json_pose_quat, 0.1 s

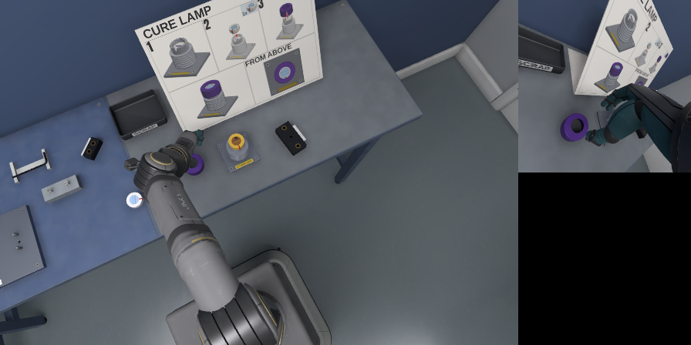R 476 -44 96, 3 2 -100, 65 -76 1, 50, tips 13 8 105, 18 70 105, 4 72 105. Base. Camera 136 -56 904, 26 -13 -96, -47 -89 0
{"arm": {"position": [0.476, -0.044, 0.096], "rotation": [0.002, -0.937, -0.349, -0.016], "gripper": 0.050, "thumb": [0.013, 0.008, 0.105], "index": [0.018, 0.070, 0.105], "middle": [0.004, 0.072, 0.105]}, "base": [0.000, 0.000, 0.000]}

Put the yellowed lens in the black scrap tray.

{"arm": {"position": [0.467, -0.066, 0.120], "rotation": [0.003, -0.974, -0.219, -0.064], "gripper": 0.054, "thumb": [0.012, 0.006, 0.105], "index": [0.018, 0.073, 0.105], "middle": [0.004, 0.073, 0.105]}}
